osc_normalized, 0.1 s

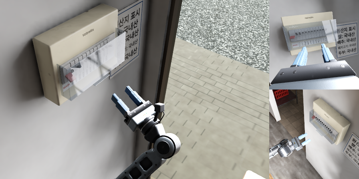R 825 -228 1499, 94 -19 28, -20 -98 0, 50. Camera 428 329 2133, 40 -63 -66, -82 -57 6

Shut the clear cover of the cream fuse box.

[-0.078, 0.015, -0.026, 0.004, 0.032, -0.006, -0.91]
